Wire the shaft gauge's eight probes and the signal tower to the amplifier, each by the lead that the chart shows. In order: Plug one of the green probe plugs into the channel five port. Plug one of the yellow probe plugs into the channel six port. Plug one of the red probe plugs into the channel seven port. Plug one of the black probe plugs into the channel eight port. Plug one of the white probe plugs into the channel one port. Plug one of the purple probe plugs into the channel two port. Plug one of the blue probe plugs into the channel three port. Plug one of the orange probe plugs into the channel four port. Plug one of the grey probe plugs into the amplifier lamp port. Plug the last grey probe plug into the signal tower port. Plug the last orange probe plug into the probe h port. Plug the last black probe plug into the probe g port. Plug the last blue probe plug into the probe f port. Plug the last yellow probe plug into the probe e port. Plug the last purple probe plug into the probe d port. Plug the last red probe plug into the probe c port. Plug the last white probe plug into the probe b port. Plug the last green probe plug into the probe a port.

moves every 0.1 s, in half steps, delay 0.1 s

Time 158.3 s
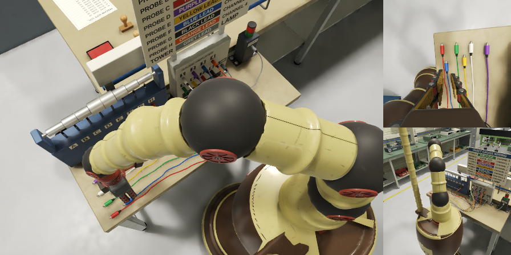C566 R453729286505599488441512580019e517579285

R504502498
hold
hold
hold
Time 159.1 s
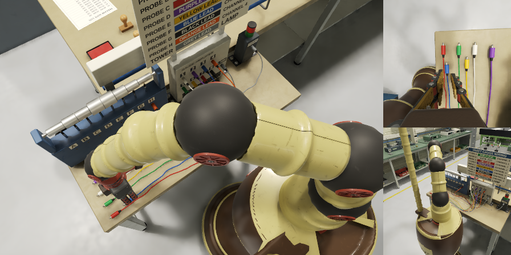C566 R453733285505599488439513578019e515582285

R504528494500502500500
R504520496
R504512498
R504508498
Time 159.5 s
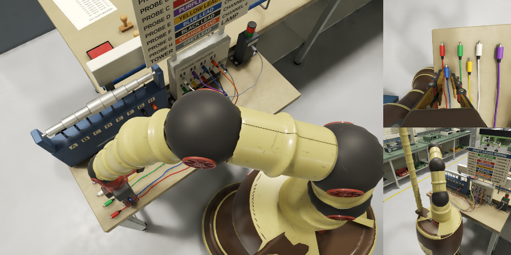C566 R453740284505599488440513579019e512586285

hold
hold
R502498500500500502481
hold
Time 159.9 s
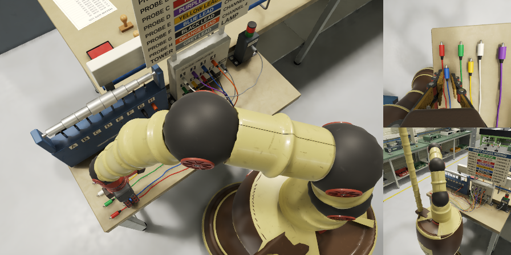C566 R453741284505599488440513579019e511587285

hold
hold
hold
hold
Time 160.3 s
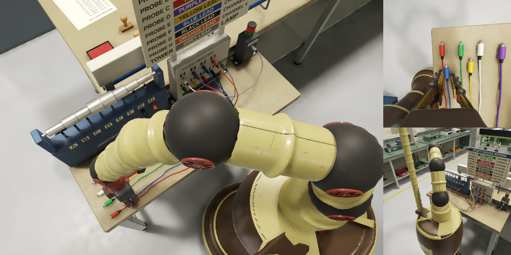C566 R453741284504599487440513579014e512587285

hold
hold
hold
hold
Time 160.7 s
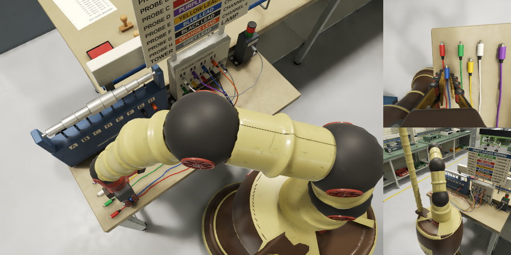C566 R453741284504599487440513579012e512587285

hold
hold
R504488500
R502476502500502500500
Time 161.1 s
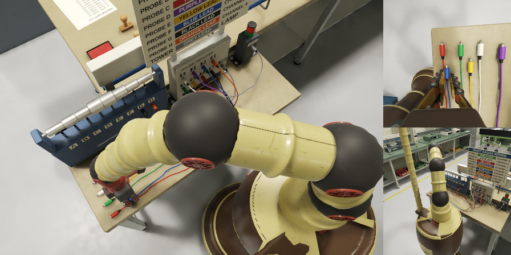C566 R453741284504599487440513579012e512587285

R502460506502512500500
R504450510502524500500
R506444514502530502500
R508442518502534502500
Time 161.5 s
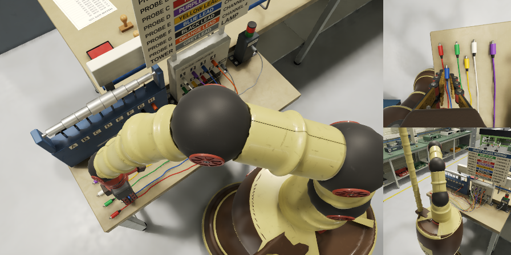C566 R453734285503599488447512584012e515582285

R510442522502536500500
R511444526502538500500
R513450532504538500500
R515454536504536500500
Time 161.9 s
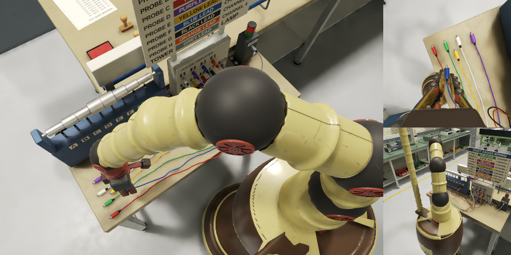C566 R455722290498599489472510595012e524573286

R515460542502536500500
R515464548502538498500
R513470552504538498500
R513478552504536500500
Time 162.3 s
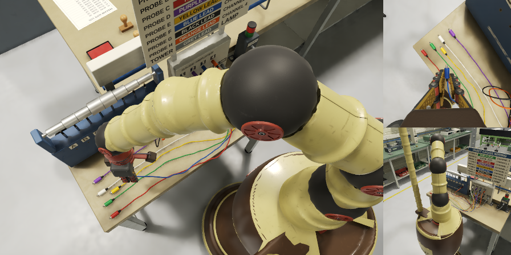C566 R458714300496600492500508600012e530568289

R513484554504536500500
R511486558504536498500
R509490558504538498500
R507494558504538498500
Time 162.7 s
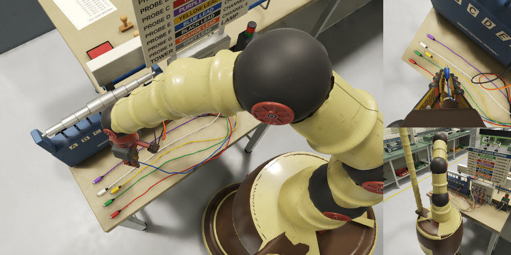C566 R460710312494600495528506596012e534566293

R507498558504536500500
R507500560504536500500
R507502558504536498500
R507504558504536498500
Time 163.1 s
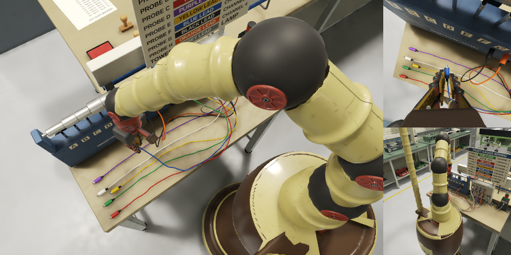C566 R461711325494600499554504584012e534567298

R505508558504538498500
R503508554504536498500
R501510548504526498500
R497510538502516500500
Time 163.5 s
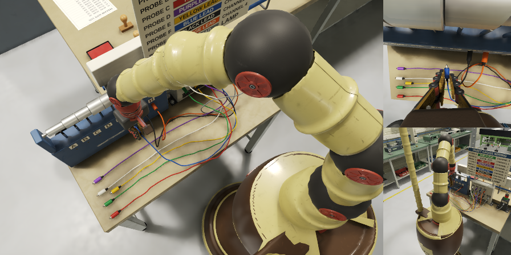C566 R461713338497600502575501566012e531570304

R495506526502508500500
R496502516
R498500506
hold
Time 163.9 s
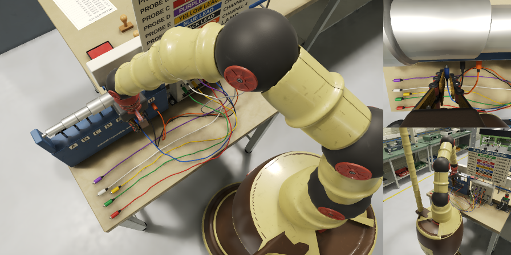C566 R460715344497600503580500560012e529573307

hold
hold
R500494504
R496494510500500502500
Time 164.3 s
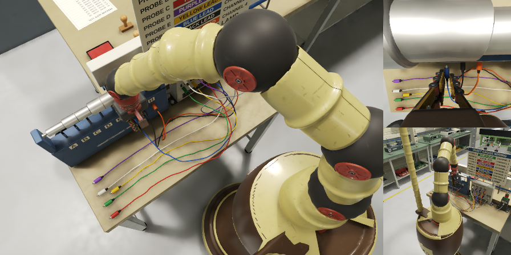C566 R460715345497600504580500560012e529573307

R496496510
R496496508
R496496510
R496496512
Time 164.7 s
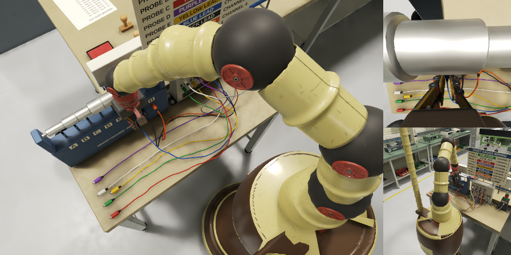C566 R458715347496600503580501560012e528573308

R496498512
R492496514
R490496516
R490496518
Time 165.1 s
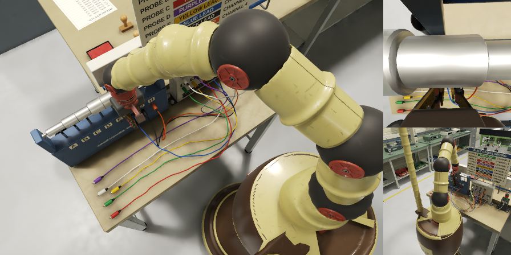C566 R457715348497600503580501560012e527575310

R492496514
hold
R498494506
R500494502
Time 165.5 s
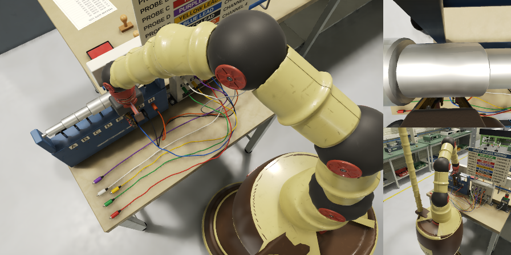C566 R456715349498600502580501560012e526576311

R504494498
R506494496
R506494496
hold
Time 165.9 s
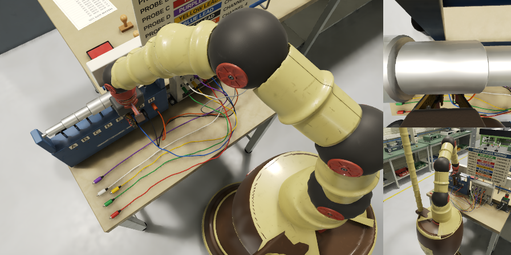C566 R457715349496600503580501560012e527575310

hold
R506494496500500500514
R506494496500500500507
hold
hold
